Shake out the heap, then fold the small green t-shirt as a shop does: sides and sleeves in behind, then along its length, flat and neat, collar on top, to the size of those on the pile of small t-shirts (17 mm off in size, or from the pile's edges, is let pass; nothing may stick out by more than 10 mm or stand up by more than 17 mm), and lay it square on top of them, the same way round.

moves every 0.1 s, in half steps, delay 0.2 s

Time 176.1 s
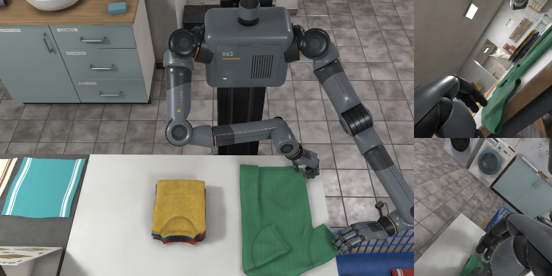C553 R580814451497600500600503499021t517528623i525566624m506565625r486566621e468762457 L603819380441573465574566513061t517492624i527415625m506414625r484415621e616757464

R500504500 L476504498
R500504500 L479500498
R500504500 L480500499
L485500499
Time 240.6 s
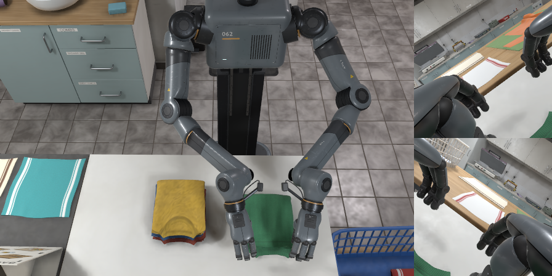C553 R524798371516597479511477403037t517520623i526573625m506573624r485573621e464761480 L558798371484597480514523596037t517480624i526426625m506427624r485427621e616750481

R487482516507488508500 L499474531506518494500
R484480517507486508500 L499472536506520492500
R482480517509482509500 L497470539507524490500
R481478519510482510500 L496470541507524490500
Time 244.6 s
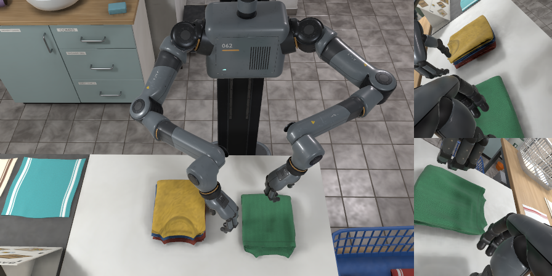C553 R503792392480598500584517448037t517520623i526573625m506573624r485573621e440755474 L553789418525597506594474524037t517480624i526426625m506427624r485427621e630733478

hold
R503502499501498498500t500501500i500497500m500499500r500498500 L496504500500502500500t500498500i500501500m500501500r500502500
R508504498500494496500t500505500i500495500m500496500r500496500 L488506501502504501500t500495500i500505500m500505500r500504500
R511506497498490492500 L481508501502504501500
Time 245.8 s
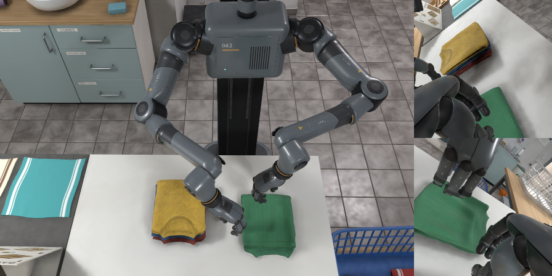C553 R510796390498600494594500467020t517530623i525565624m506568624r485569621e443757474 L541794418524597504596476514019t517469622i525435624m506433624r485431621e623737474

R520512492497482485500 L467516503499508502500
R520512492497482485500 L468516501499508502500
R520514492498482487500 L468516501499508502500
R520512492498482487500 L468514501501508503500
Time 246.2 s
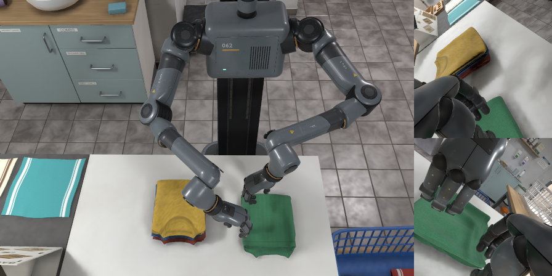C553 R515799388510599492597489480027t517525623i525568625m506569625r485569621e447758473 L534798419522598502597478508027t517475624i525432625m506432625r485431621e618740471

R520512492497484485500 L467514503501508503500
R516510491498486487500 L470514502499508502500
R514510494498486490500 L474512502499506502500
R512506495498490492500 L481508501499506502500
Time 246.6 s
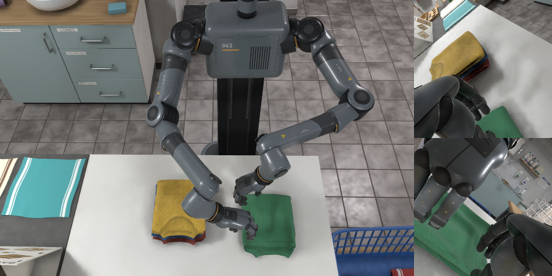C553 R520802386521597492597478493027t517525623i525568625m506569625r485569621e453758471 L527801419520598501598480502027t517475624i525432625m506431625r485431621e613742469

R508506498499494493500 L488506501
R505502498500496496500 L493502501
hold
hold
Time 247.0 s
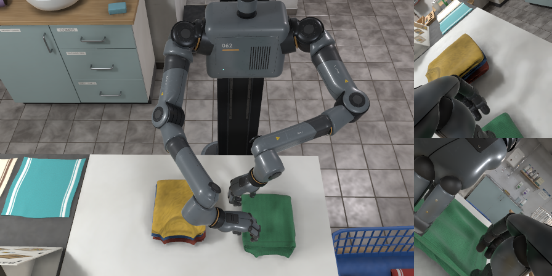C553 R522803385527596493596473500027t517525623i525568625m506569625r485569621e458757468 L523803419520598500598480499027t517475624i525432625m506431625r485431621e609744468

hold
R497508501 L499510502
R496518500 L497518501e496500498
R496526500 L496526500
R496530500 L496530500
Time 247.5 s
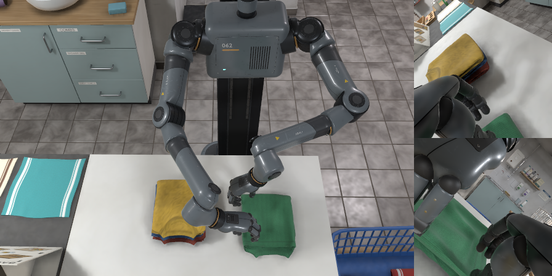C553 R522804385527596493596473501027t517525623i525568625m506569625r485569621e459757468 L522804419519598500598481499027t517475624i525432625m506431625r485431621e609744468

R497532501 L497534501
R500530500 L500532500
R502526501 L502526501
R502520501 L502520501
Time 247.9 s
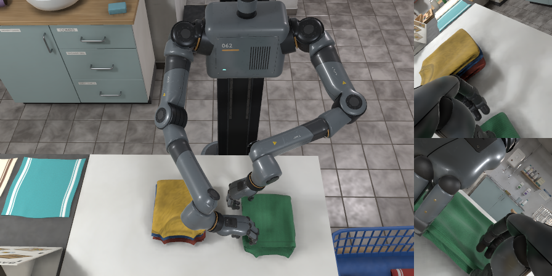C553 R521810385527596493596472501027t517525623i525568625m506569625r485569621e461758468 L522810419520598500598480499027t517475624i525432625m506431625r485431621e608746468

L502512501
hold
R500504500
hold
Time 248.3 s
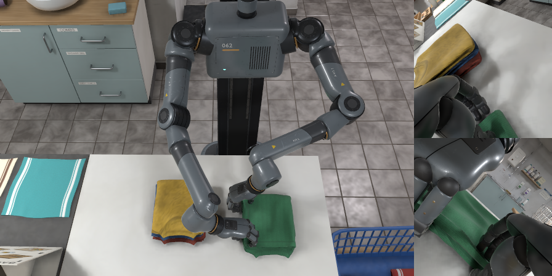C553 R522814385527596493596473500027t517525623i525568625m506569625r485569621e463758468 L522815419520598500598480499027t517475624i525432625m506431625r485431621e607748468

Rt500499501
Rt500501501i500498500m500497500r500498500 Lt500496500i500503500m500503500r500503500
R502506501499500502500t500504500i500496500m500495500r500495500 L503502499t500494500i499505500m500506500r500505500
R503508499t500505500i500496500m500495500 L507504499t500494500i499506500r500505500
R504508500502500496500t500505500i500495500m500495500r500495500 L507504499501500498500t500495500i499506500m500506500r500505500
R506506501501500489500i500495500m500495500r500495500 L505502498500500496500t500495500i499506500m500506500r500505500
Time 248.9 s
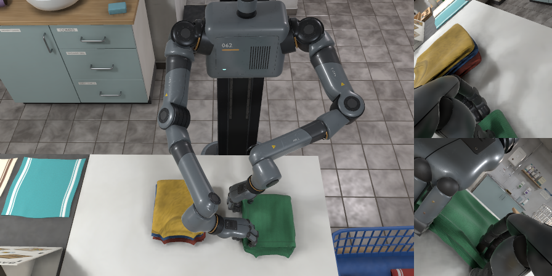C553 R522814385527596493596473501023t517527624i525567625m506566625r486567621e463758468 L522815419520598500598480499022t517472624i525434625m506434625r486433621e607748468

R504506500501498485500t500503500i500495500m500495500r500495500 L505502498500500491500t500495500i499506500m500506500r500505500
R503506499500498482500t500504500i500495500m500495500r500495500 L504502500500500487500t500495500i499506500m500506500r500505500
R503506499501498478500i500495500m500494500r500495500 L503502499500500484500t501494499i499507499m500506499r500505500
R503506499500498475500t500503501i500495500m500494500r500495500 L503502499500500484500t501493499i499507499m500506499r500505500
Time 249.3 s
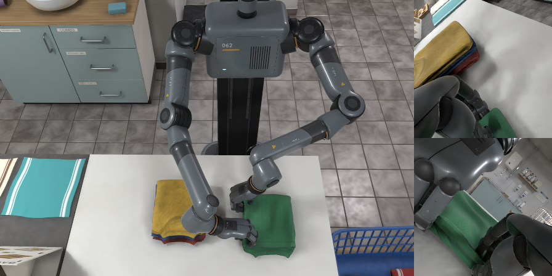C553 R523814385532594493595468501012t517533623i525561625m506560625r486561621e465757468 L524815419523597500597477499010t516467624i525441625m506441625r486439621e607747468

R503502499498500478500t500503501i499494500m500494500r500495500e530486491 L504502497500500487500i499507499m500507499r500506500
R503504504499500486500t500504500i499494499m500493499r500495500e524502502 L503502499500500491500t501498499i499506499r501506500
R502506505t500506499i499493499m500493499r500495500 L502502501500500496500i499506498m500507499r501506500
R502506505501500498500t500502500i499492499m500493499r500495500 Lt502488497i499506498m500503498r500505500
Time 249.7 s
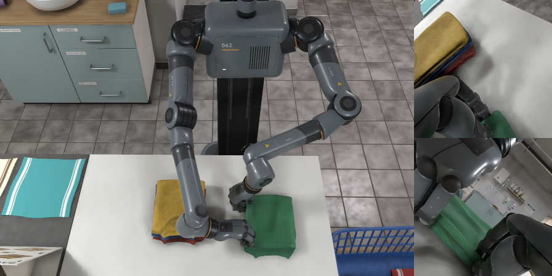C553 R524814384547588493588453502003t517536624i524557625m506555626r487555621e470754466 L524815419534594500594466499003t516465624i524446625m506446625r487445621e603746466

Rt501509498i499493498m500495498r500495500 Lt503473491i499513495m500506496
Rt503525491i499485494m500491495 L501500498t506460482i498519491m500509494
Rt506539481i498478489m500486492 Lt507459478i498523488m500512493
Rt506542477i498475487m500484491 Lt507460479r500501499
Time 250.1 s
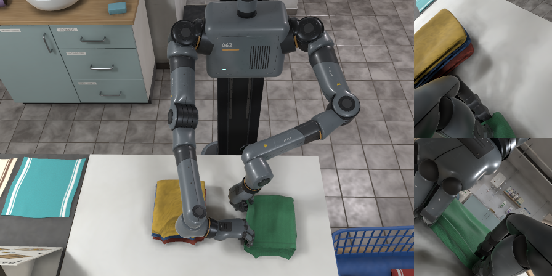C553 R524814385550586493586450502001t516536625i524554626m506552627r487549621e471756466 L525815420536593500593464499001t516466624i524449625m506448625r487451622e603745465

Rt506541478
R500504500
Ri498476488
hold
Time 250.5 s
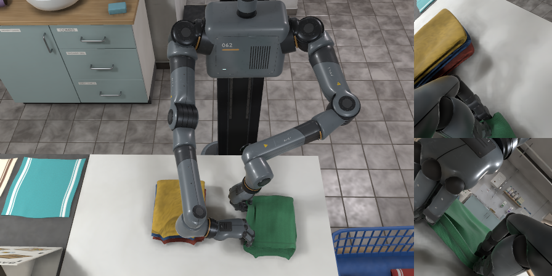C553 R524815385550586493586450502000t516539624i524554625m506553626r487548621e471756467 L525815419536593500593464499000t514462623i524449625m506447625r487452621e603745465

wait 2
R499500497 L500498500
R499496497 L500492500
R501490498 L501486498
R500484500 L500482500
